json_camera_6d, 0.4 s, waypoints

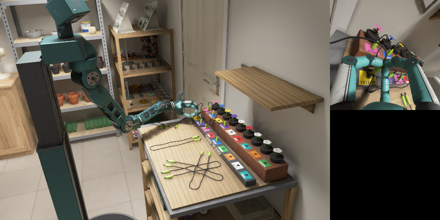R 203 -4 1623, 99 13 -10, -13 25 -96, 2, tips 0 -15 136, 4 2 139, -7 4 138. Base. Camera 808, -5 -90 -43
{"arm": {"position": [0.203, -0.004, 1.623], "rotation": [0.099, -0.960, -0.264, -0.126, 0.251, -0.960], "gripper": 0.002, "thumb": [0.000, -0.015, 0.136], "index": [0.004, 0.002, 0.139], "middle": [-0.007, 0.004, 0.138]}, "base": [0.000, 0.000, 0.000]}

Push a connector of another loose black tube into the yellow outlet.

{"arm": {"position": [0.203, -0.004, 1.623], "rotation": [0.099, -0.960, -0.264, -0.126, 0.251, -0.960], "gripper": 0.000, "thumb": [0.000, -0.010, 0.133], "index": [-0.006, -0.004, 0.130], "middle": [0.003, -0.002, 0.131]}, "base": [0.000, 0.000, 0.000]}
